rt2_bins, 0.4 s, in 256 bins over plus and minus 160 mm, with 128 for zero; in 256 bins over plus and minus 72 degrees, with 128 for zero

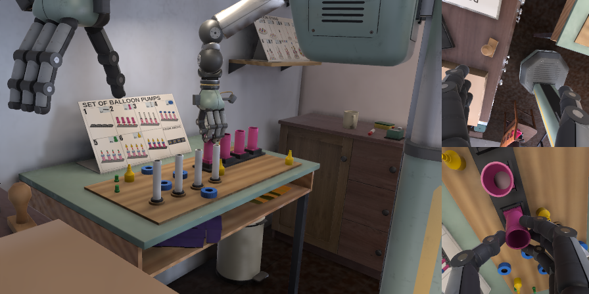R 502 -309 109, -5 4 -100, -90 43 7, 30, tips 0 -21 144, 23 15 145, 0 26 147, -23 15 144. L 333 353 323, 0 0 -100, 0 -100 0, 126, tips 0 76 145, 23 -74 147, 0 -74 147, -23 -74 147. Base. Camera -74 724 398, 44 -86 -26, -88 -47 5

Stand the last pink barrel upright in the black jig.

0 128 128 121 128 128 128 226 128 127 129 128 128 128 128 128 128 128 128 128 128 128 128 128 128 128 0 128 128 128 128 128 128 128 128 128 128 128 128 128 128 128
